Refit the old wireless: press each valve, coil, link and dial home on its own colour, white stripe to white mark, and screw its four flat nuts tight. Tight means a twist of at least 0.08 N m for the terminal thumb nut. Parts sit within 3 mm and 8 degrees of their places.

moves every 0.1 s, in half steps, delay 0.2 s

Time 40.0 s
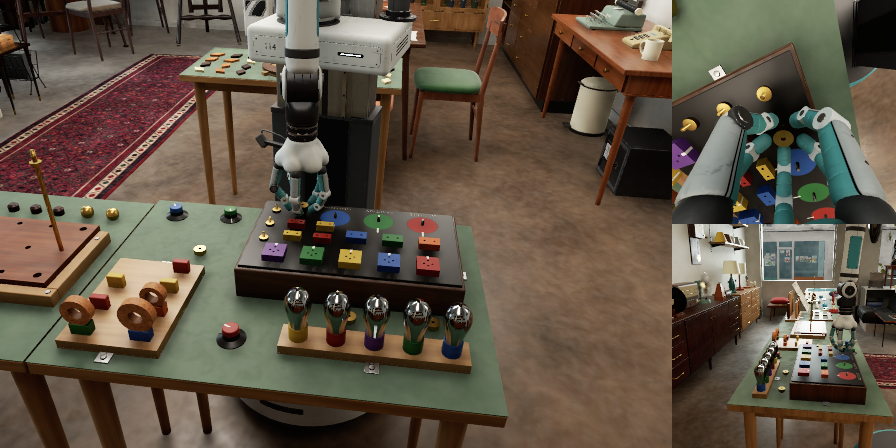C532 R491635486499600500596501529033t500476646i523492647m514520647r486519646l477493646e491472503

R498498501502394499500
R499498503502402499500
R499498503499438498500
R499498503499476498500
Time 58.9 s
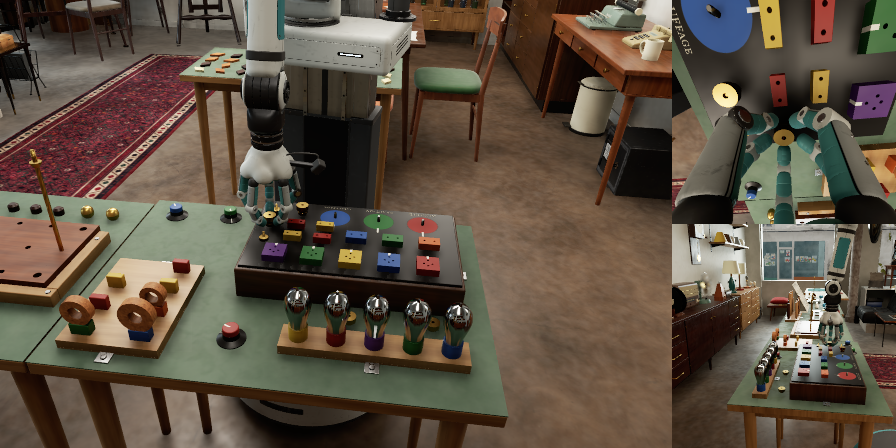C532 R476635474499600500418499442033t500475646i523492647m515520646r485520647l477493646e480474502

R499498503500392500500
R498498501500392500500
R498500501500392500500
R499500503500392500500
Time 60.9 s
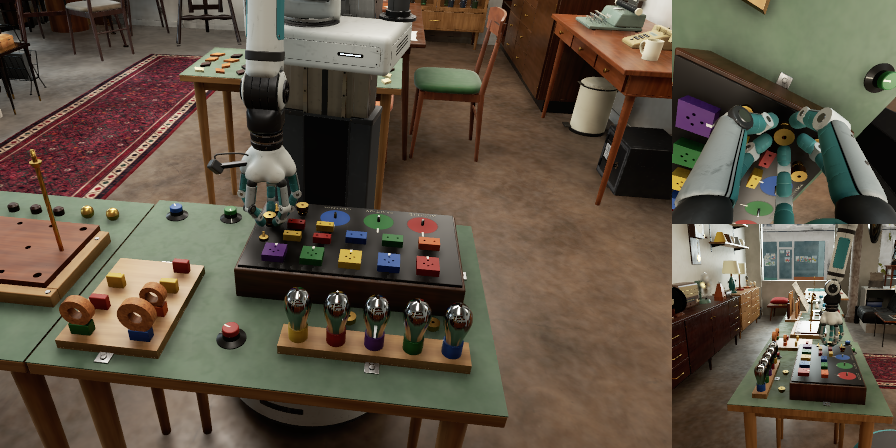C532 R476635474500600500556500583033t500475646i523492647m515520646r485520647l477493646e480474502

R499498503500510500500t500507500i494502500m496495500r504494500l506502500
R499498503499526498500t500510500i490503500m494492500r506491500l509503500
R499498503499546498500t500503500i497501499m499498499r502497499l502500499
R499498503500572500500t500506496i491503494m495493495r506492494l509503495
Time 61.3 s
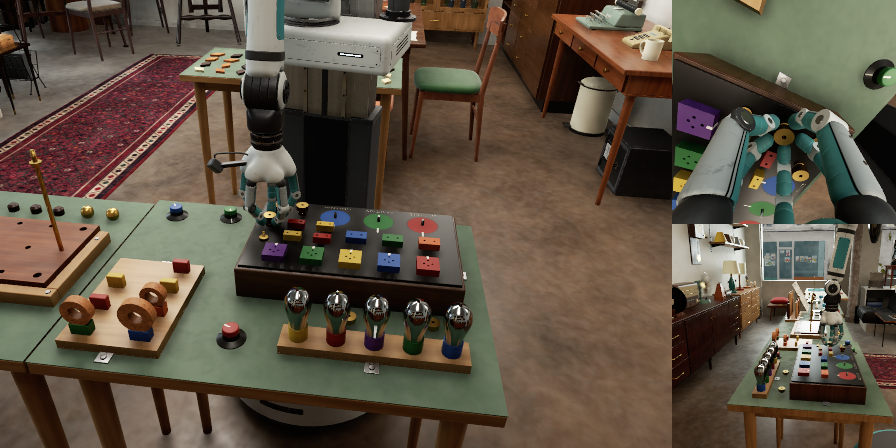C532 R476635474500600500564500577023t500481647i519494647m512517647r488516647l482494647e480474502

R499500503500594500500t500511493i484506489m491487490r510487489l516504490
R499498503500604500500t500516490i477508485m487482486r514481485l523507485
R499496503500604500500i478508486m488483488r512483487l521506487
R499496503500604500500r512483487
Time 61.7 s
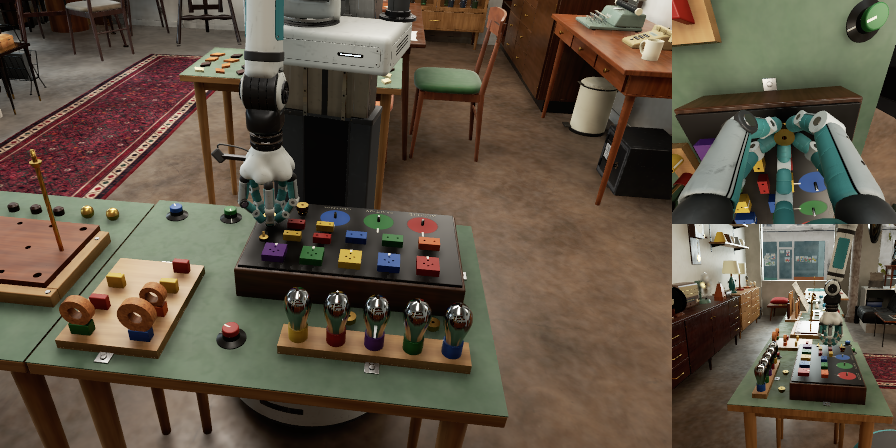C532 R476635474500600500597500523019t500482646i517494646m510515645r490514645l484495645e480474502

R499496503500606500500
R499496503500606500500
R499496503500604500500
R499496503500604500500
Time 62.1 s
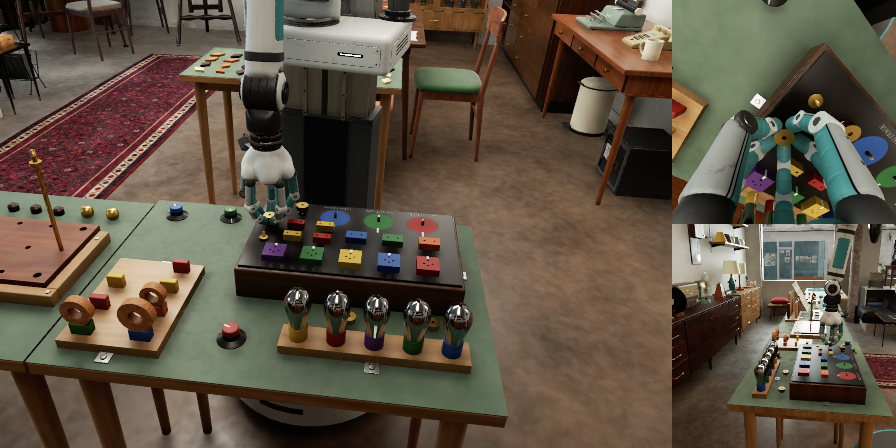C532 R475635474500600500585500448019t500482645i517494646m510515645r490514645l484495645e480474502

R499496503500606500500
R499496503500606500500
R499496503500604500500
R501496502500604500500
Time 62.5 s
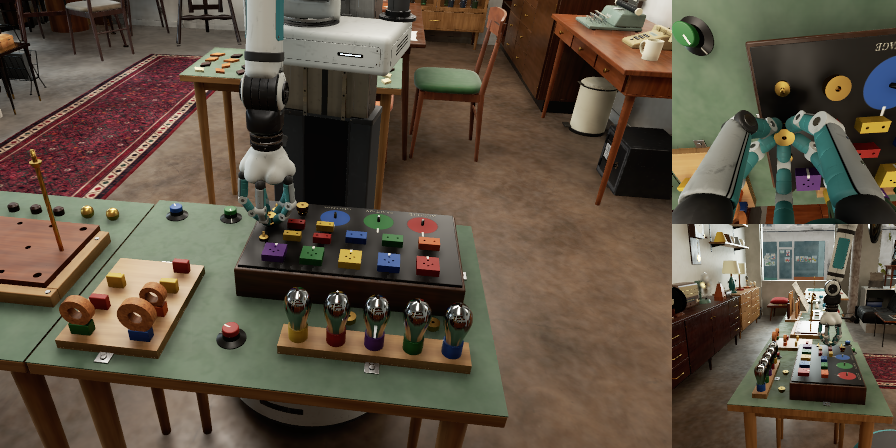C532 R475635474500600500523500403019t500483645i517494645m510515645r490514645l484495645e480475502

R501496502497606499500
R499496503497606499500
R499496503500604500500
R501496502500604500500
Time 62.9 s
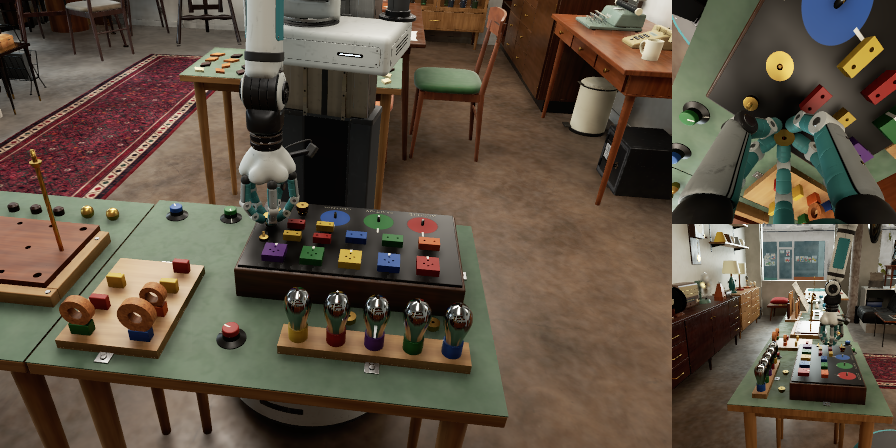C532 R475635474500600500448500415019t500483645i517494645m510515645r490514645l484495645e480474502

R501496502500606500500
R499496503500606500500
R498496501500604500500
R498496501497604499500
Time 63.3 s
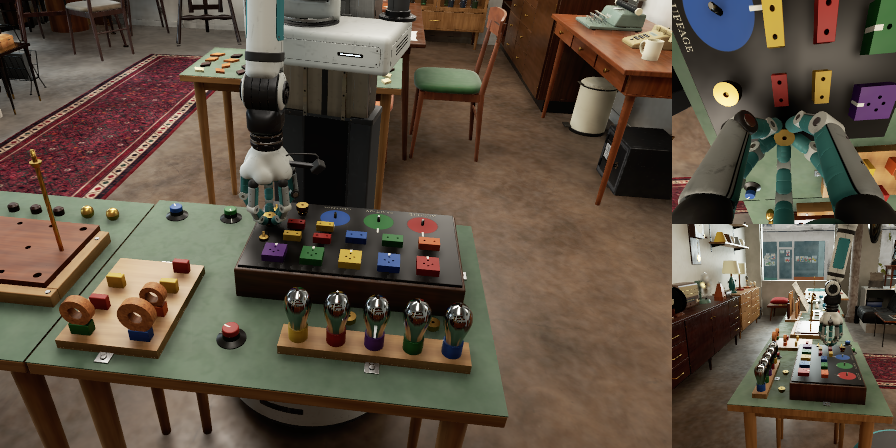C532 R475635474500600500403500477019t500483645i517494645m510515645r490514645l484495645e480475502

R498496501497606499500i479509487m490483489l521505487
R498496501500606500500
R498496501500604500500
R498496501500604500500
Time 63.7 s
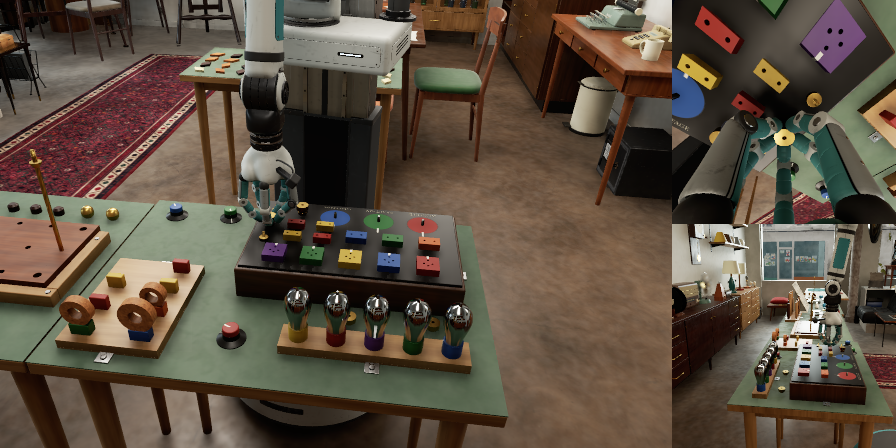C532 R476635474500600500415500553019t500483645i517494646m510515645r490514645l484495645e480475502

R498496501500604500500
R498496501500604500500
R499496503498574501500
R499496503498532501500
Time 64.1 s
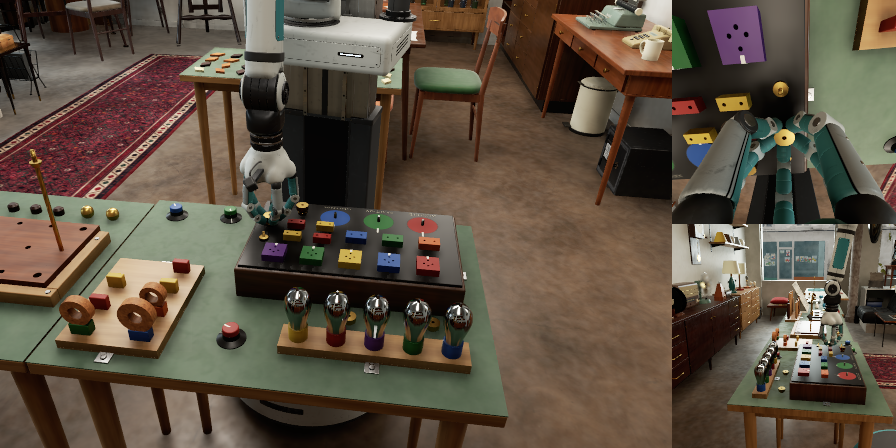C532 R476635474500600500477500597019t500483645i517494646m510515645r490514645l484495645e480475502

Rt500514492m491483489r512484489l520505488
Rt500510495i485506491m494488493r508489493l514503492
Rt500509495i486506492m495489494r507490494l513503493
R498496501500498500500t500504498i494503497m498495498r503495497l506501497
R498496501500496500500t500500499i499500500m499500500r500500499l501500500
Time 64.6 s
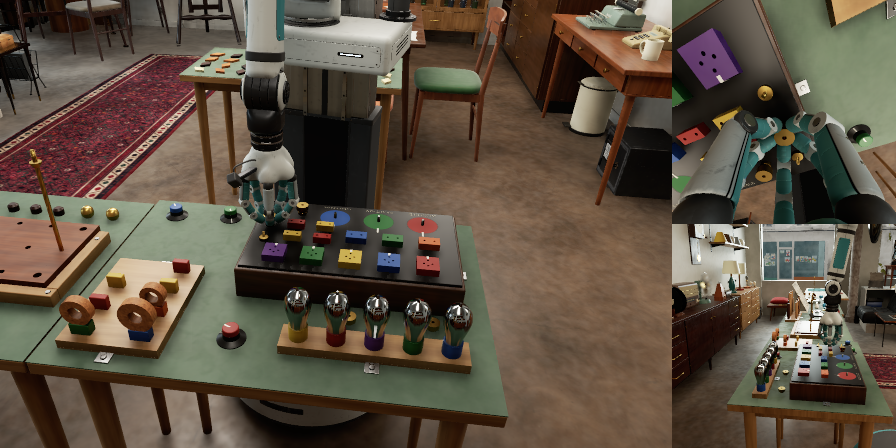C532 R476635474500600500491500600019t500482646i517494646m510515645r490514646l484495645e480474502

R499496503500496500500t500499500i501500500m500500499l500500499
R499498503500494500500m500500499r500500499l500500499
R499498503500484500500t500499499i501500499m501500499r500500499l500500499
R499498503500468500500t500498500i501499500m502501500r499501500l499500500
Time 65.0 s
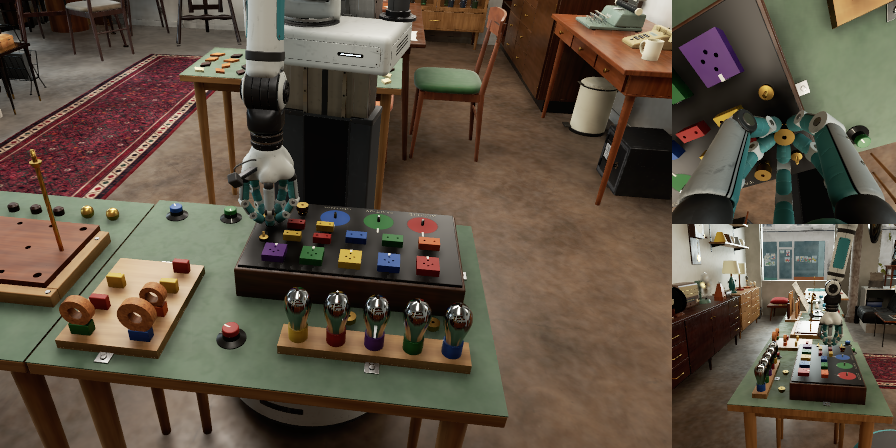C532 R476635474500600500487500599023t500481646i519494647m511517646r488515646l482494646e480474502

R499498503500442500500t500497500i503499500m502502500r499502500l497499500
R499498503500414500500t500498500i502499500r499502500
R497498503500398500500t500499500i502499500m501501500r499502500
R497498503500394500500t500499501i502499500r499502501l498499501
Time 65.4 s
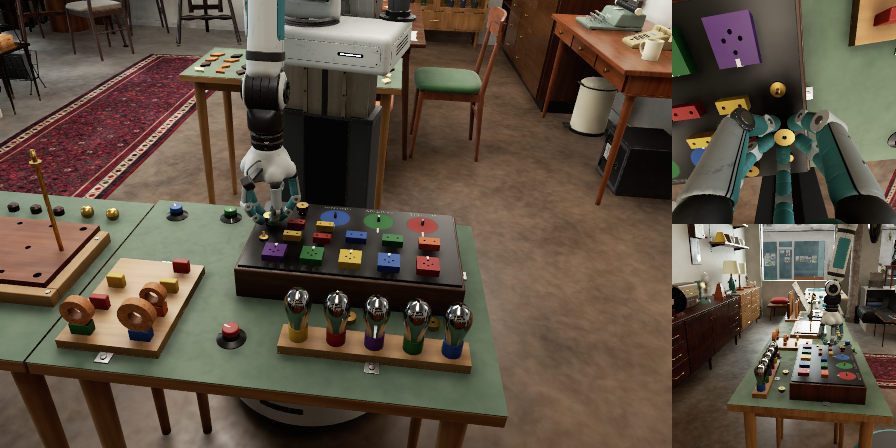C532 R476635474499600500448500585027t500478646i521493646m513518645r487517646l480494646e480474502

R499498503500394500500t500498501m501501501r499502501l498499501
R499498503500394500500r499502501
R499498503502394499500i501500500m501501501
R498500501502394499500t500499500l499500500
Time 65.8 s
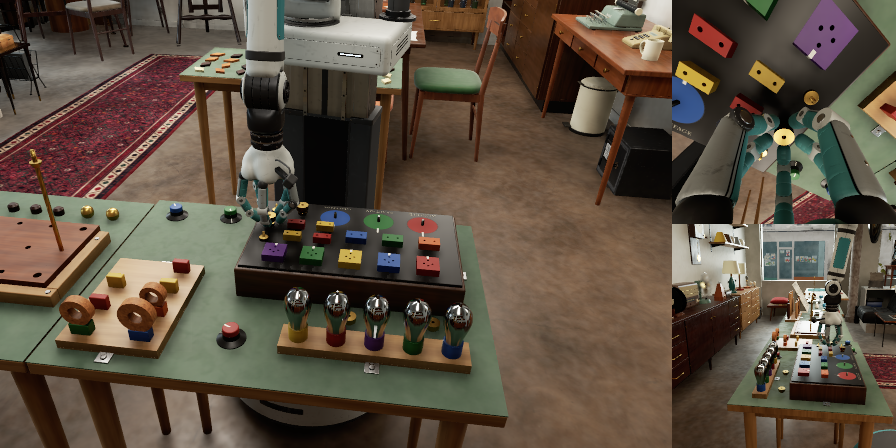C532 R476635474499600500403499522030t500477646i523492646m513519646r486519646l478493646e480474502

R498500501500394500500
R499498503500394500500l499500500
R499498503500394500500
R499498503500394500500
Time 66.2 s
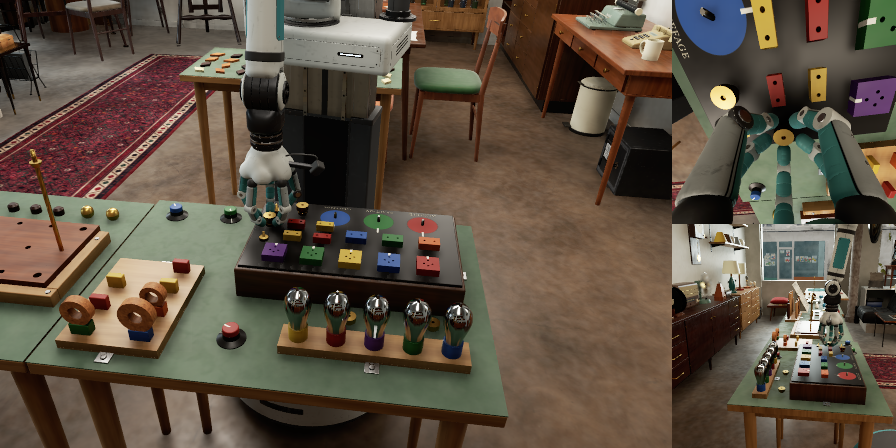C532 R475635474499600500416500446032t500476646i523492646m514519646r486519647l477493646e480474502

R499498503500394500500
R499498503500394500500
R499498503500394500500
R499498503500394500500
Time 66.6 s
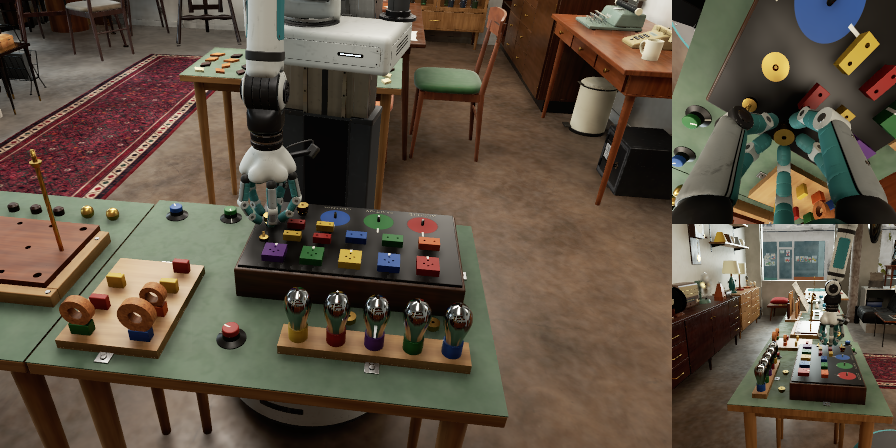C532 R475635474499600500480500402032t500476646i523492646m514519646r486519647l477493646e480474502

R498498501500394500500
R498498501500394500500
R499500503500394500500
R499500503500394500500
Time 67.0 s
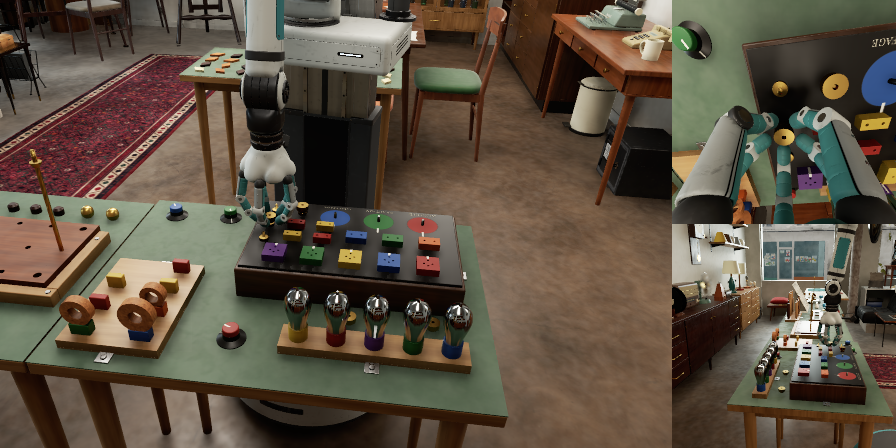C532 R475635474500600500556500417032t500476646i523492646m514519646r486519647l477493646e480474502

R499498503500394500500
R499498503500396500500
R499498503500394500500
R499498503500394500500
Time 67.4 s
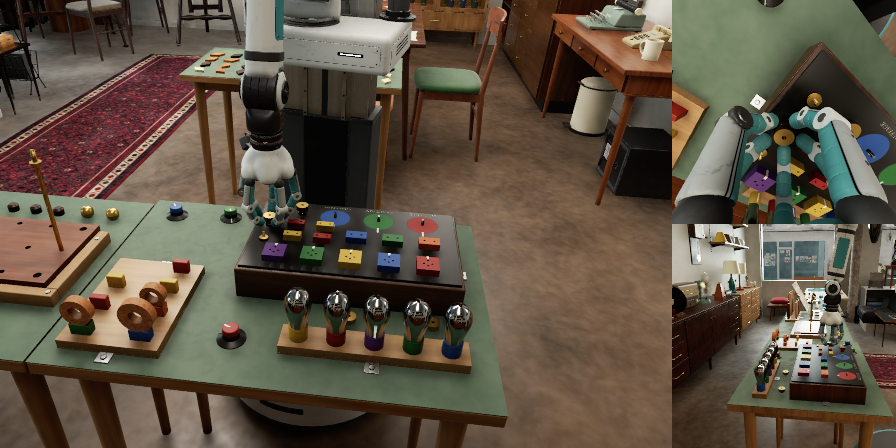C532 R475635474500600500598500481032t500476646i523492646m514519646r486519647l477493646e480474502

R499498503500394500500
R499498503500418500500
R498498501500460500500
hold
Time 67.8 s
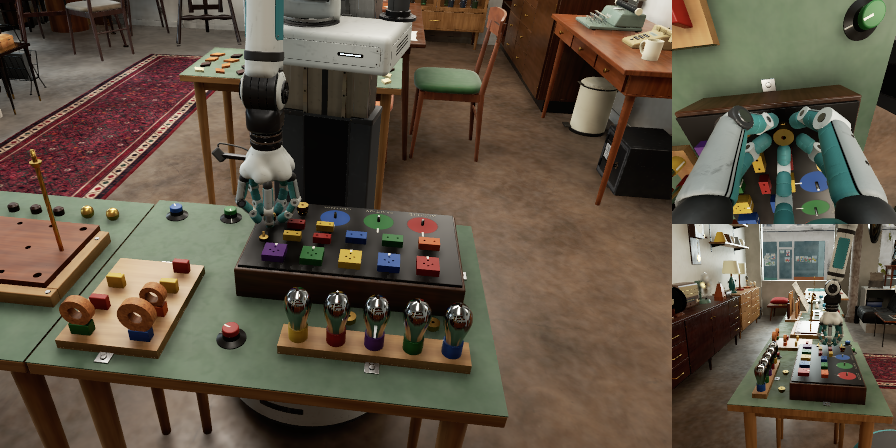C532 R476635474500600500586500551032t500476646i523492646m514519646r486519647l477493646e480474502

hold
hold
R499498503498504501500t500503500i497501500m498497500r502497500l503501500
R499498503498510501500t500506500i494502500m496495500r504495500l506502500
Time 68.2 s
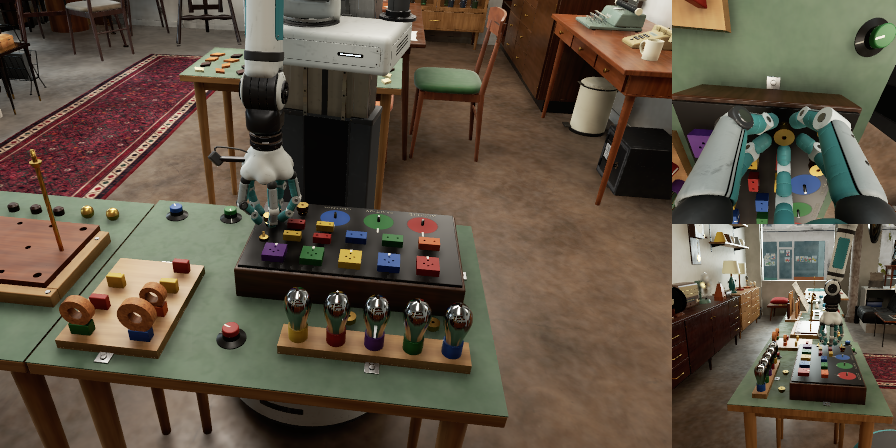C532 R475635474500600500583500555032t500476646i523492646m514519646r486519647l477493646e480474502

R499498503500526500500t500510500i491503500m494492500r506492500l509503500
R499500503500546500500t500505500i496502500m497496500r503496500l505502500
R499500503500574500500t500501500i495502500m500500499r500499500l505502500
R499500503500594500500t500506496i492503495m494492494r506492494l509502495
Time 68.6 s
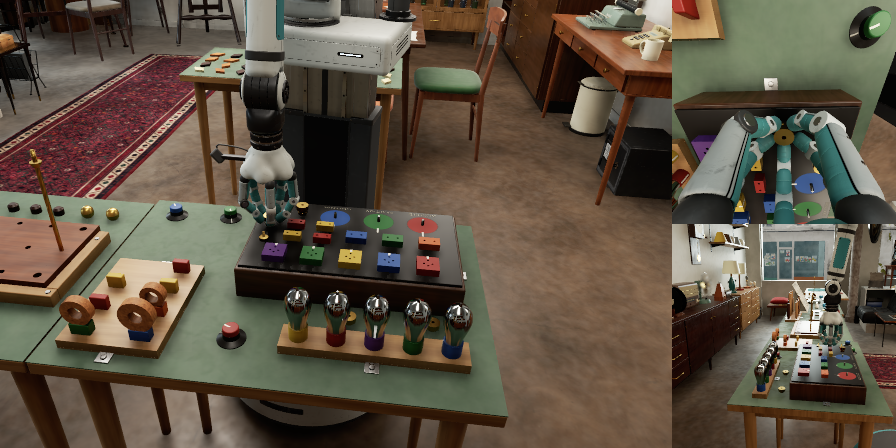C532 R475635474500600500593500538021t500482647i518494647m511515648r489515648l482494647e480474502

R499500503499604498500t500513493i483506490m489484489r511484489l517505490
R499500503499606498500t500517490i477508484m484479484r515479484l524507484
R499498503500606500500l523507484
R499498503500606500500l522507485
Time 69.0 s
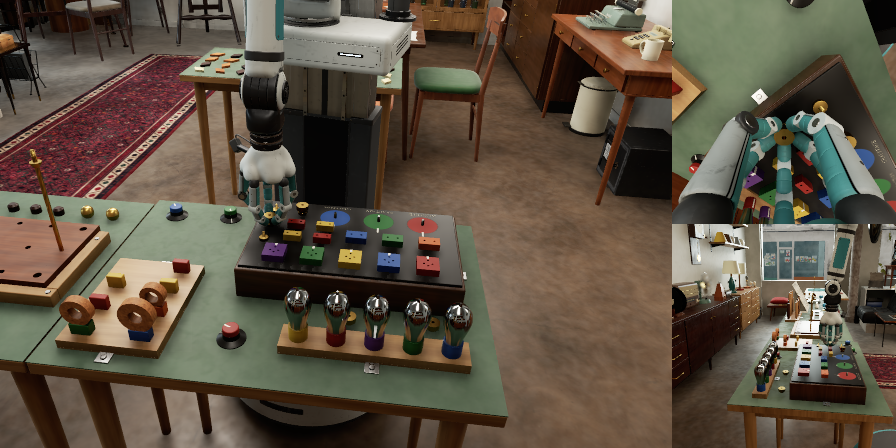C532 R475635474500600500594500465019t500483646i517494646m510514646r490514646l484495647e480474502

R499498503500606500500m486480485
R499498503500606500500
R499498503500606500500
R499498503499606498500
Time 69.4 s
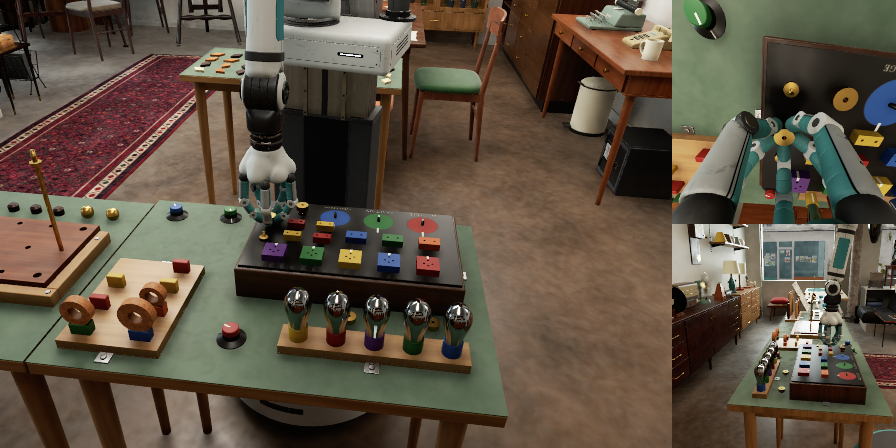C532 R475635474500600500541500409019t500483646i517494646m510514646r490514646l484495646e480474502

R499498503499606498500
R499498503500606500500
R501498502500606500500
R499498503500606500500
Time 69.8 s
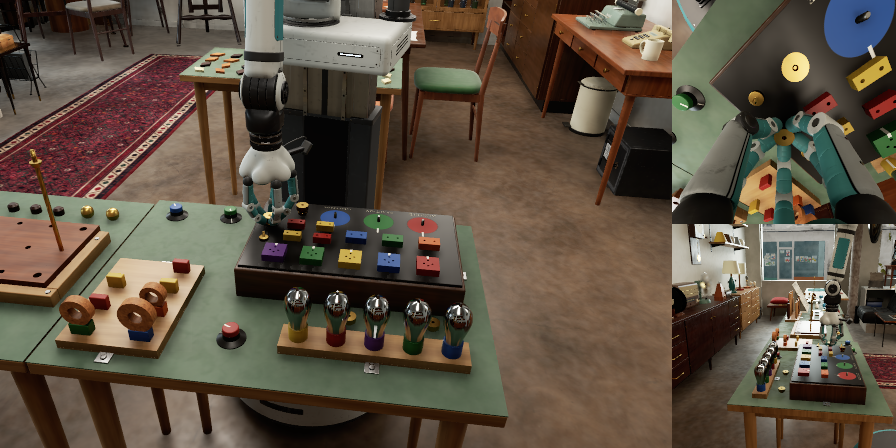C532 R475635474500600500464500407019t500483646i517494646m510514646r490514646l484495646e480475502

R499498503500606500500
R499498503500606500500
R499498503500606500500
R499498503498606501500
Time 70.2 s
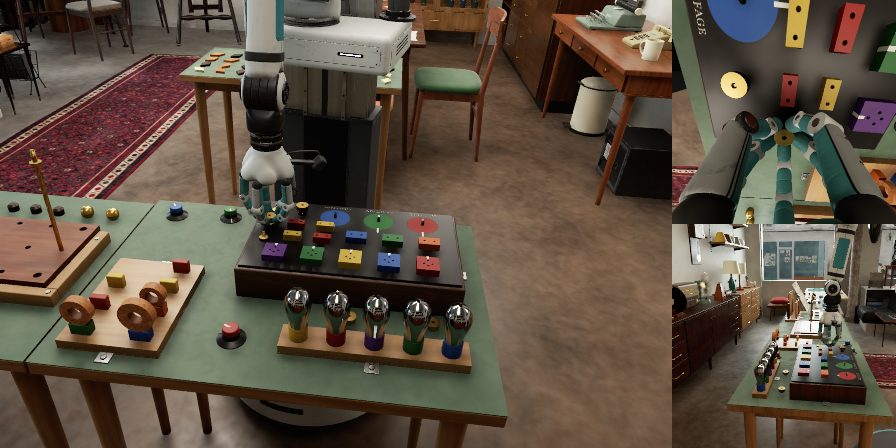C532 R475635474500600500408500461019t500483646i517494646m510514646r490514646l484495646e480475502

R499498503498606501500
R498498501500606500500
R498498501499606498500i478509485l522506485
R499498503500604500500
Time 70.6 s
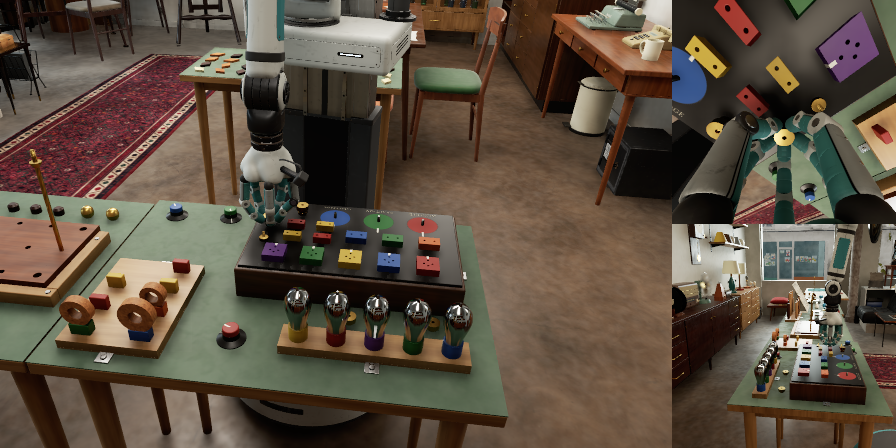C532 R476635474500600500408500538019t500483646i517494646m510514646r490514646l484495646e480475502

R499498503500606500500
R499498503500606500500
R499498503498602501500
R499498503498570501500
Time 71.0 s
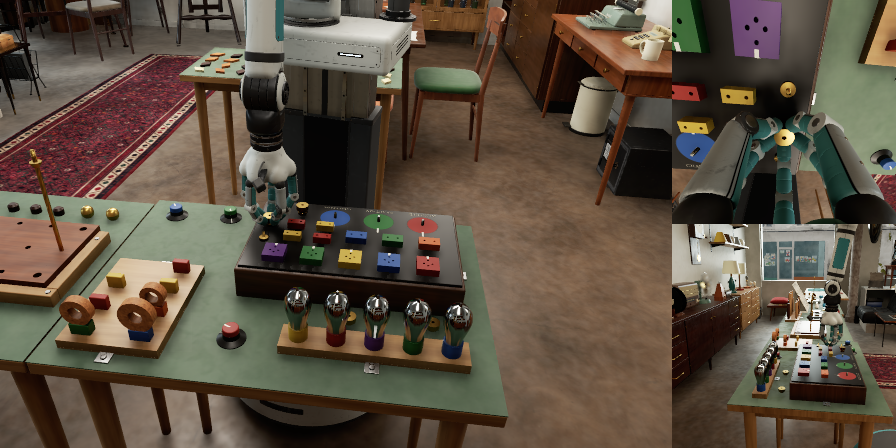C532 R476635474500600500462500593019t500483646i517494646m510514646r490514646l484495646e480475502

R499498503500530500500
hold
Ri478510485m487480486
Rt500514492i481508488m489483489r512483488l519506488
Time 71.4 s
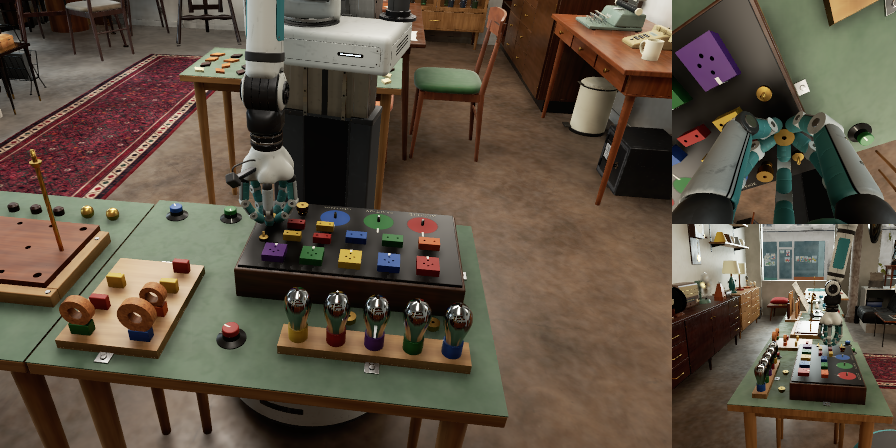C532 R476635474500600500493500600019t500483646i517494646m510514646r490514646l484495646e480475502

R499498503500498500500t500506497i492504496m495492496r505493496l508503496
R499498503500496500500t500499500i500499500m499500500r500500501l499500500
R499498503500494500500m500501500r500501500
R499498503500494500500t500499500i500500499
R499500503500482500500i500500499m501500499r500501499l500500499
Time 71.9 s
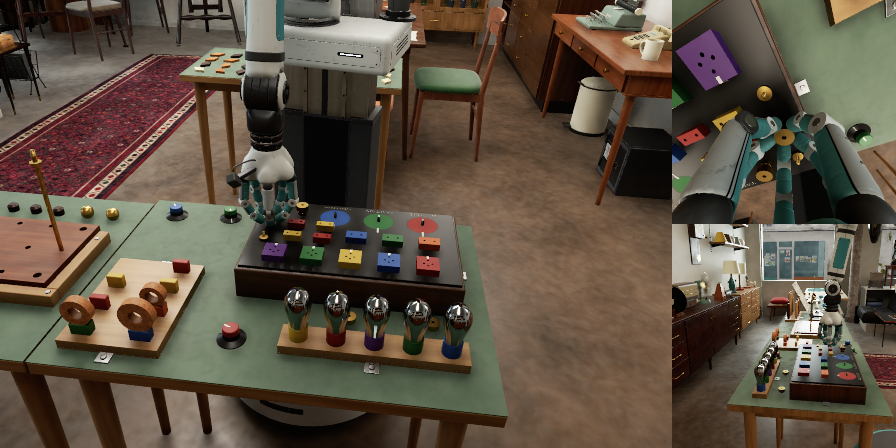C532 R476635474500600500491500600022t500481647i518494647m511516647r489515647l482494647e480474502

R499500503499466498500t500498499i502500499m501501499r499502499l498500499
R499498503499438498500t500495499i505498499m503504499r497505499l495499499
R498498501500412500500t500494500i505498500m504504500l495499500
R498498501500398500500t500497501
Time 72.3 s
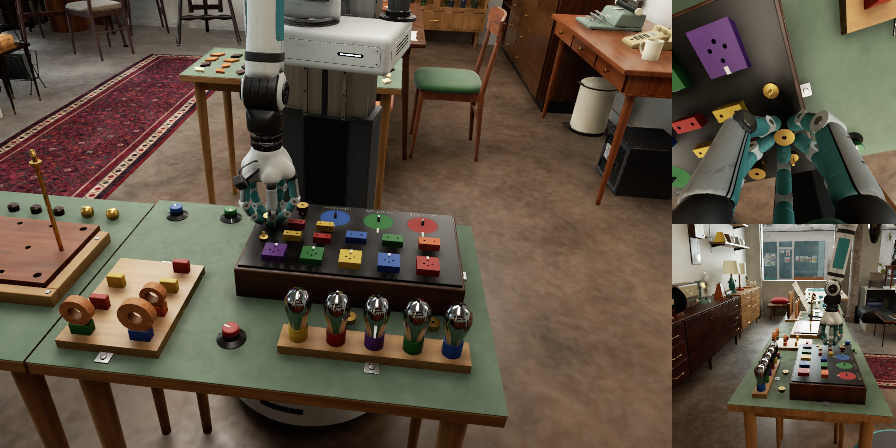C532 R476635474500600500464500593026t500479646i520493646m512517646r488517646l481494646e480475502

R499498503500394500500i501500501m501501501r499501501
R499498503500394500500
R499498503500394500500
R498498501500394500500
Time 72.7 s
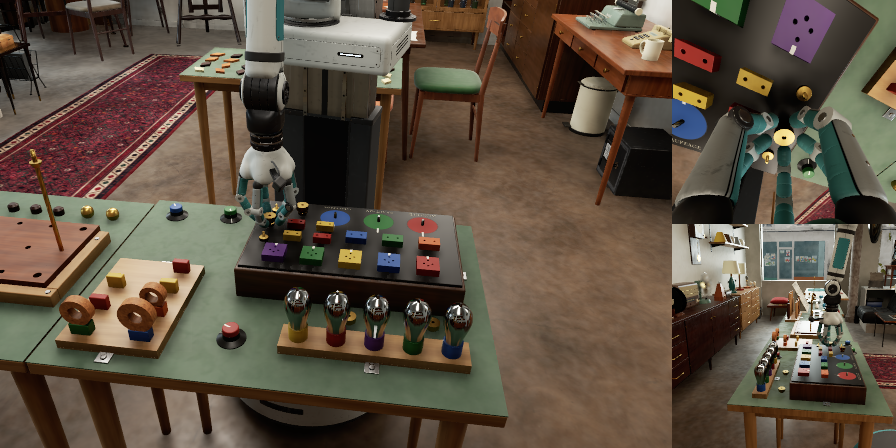C532 R476635474500600500409500541033t500476647i524492647m514520647r486520647l477493646e480475502

R498498501499394498500
R499498503499394498500
R499500503500394500500
R499500503500394500500
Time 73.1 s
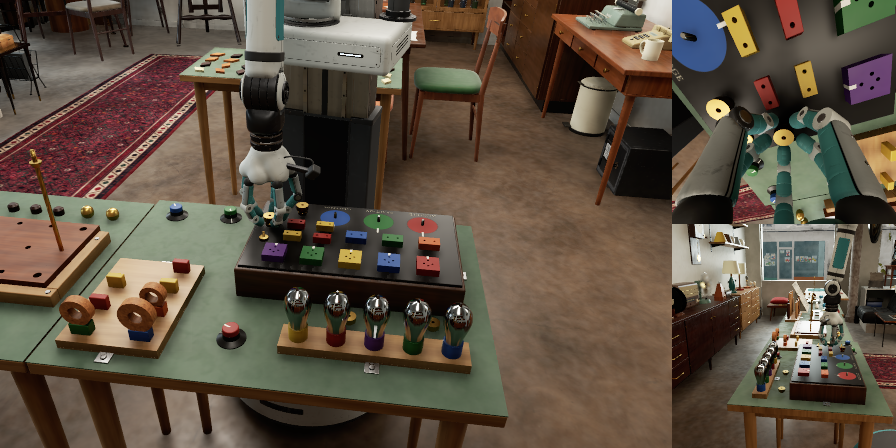C532 R476635474500600500407500464033t500476647i523492647m514520647r486520647l477493646e480474502

R499498503500394500500
R499498503500394500500
R499498503500394500500
R499498503500394500500
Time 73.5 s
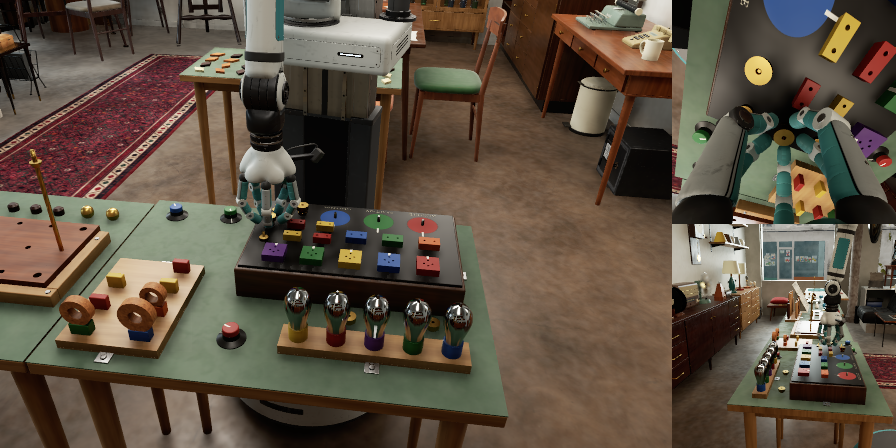C532 R476635474500600500461500408033t500476647i523492647m514520647r486520647l477493646e480475502

R499498503500394500500
R498498501500394500500
R498498501500394500500
R499498503500394500500
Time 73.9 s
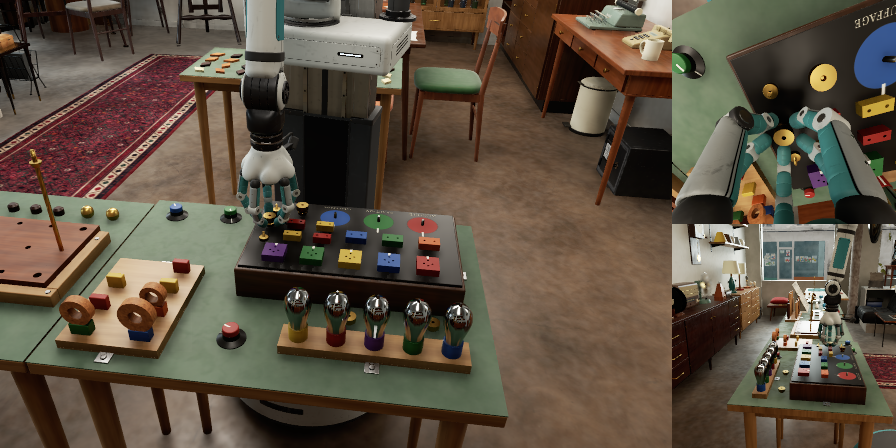C532 R476635474500600500538500408033t500476647i523492647m514520647r486520647l477493646e480475502

R499498503500394500500
R499498503500394500500
R499500503500396500500
R499500503500396500500
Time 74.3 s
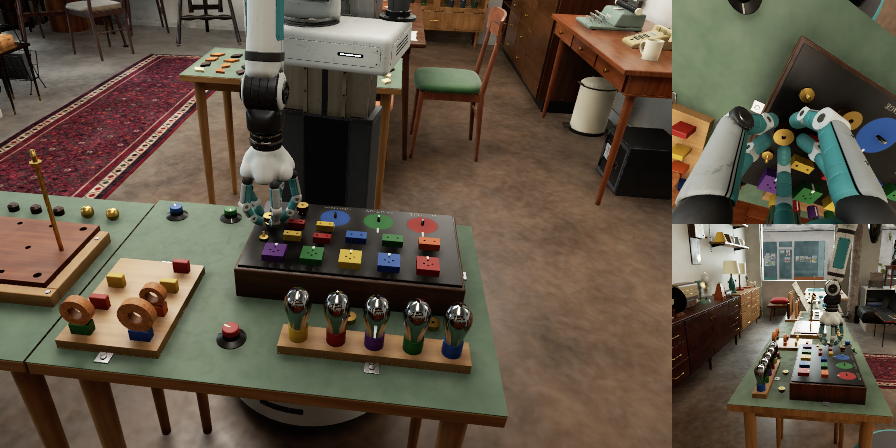C532 R476635474500600500593500462033t500476647i523492647m514520647r486520647l477493646e480474502

R499498503500394500500
R499498503500394500500
R499498503500422500500
R498498501500464500500
